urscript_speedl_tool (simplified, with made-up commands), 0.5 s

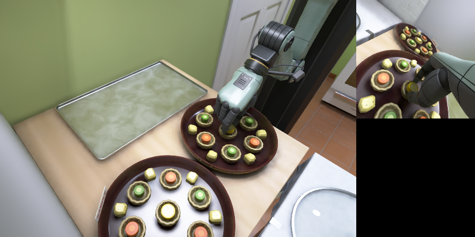R 189 460 436, -2 100 -2, -73 -3 -68, 13, tips 20 34 149, 20 80 150, 8 53 80, -14 50 71. Base. Camera 511, 5 71 70, 100 -7 0

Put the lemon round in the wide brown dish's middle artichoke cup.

speedl(in_tool([0.000, 0.000, 0.004, 0.00, 0.00, 0.00]), a=5)
rq_move(218)
set_thumb([-0.001, -0.008, 0.001])
set_index([0.000, 0.010, 0.000])
set_middle([0.000, 0.000, 0.000])
set_ring([0.000, 0.000, 0.000])
set_base([0.000, 0.000, 0.000])
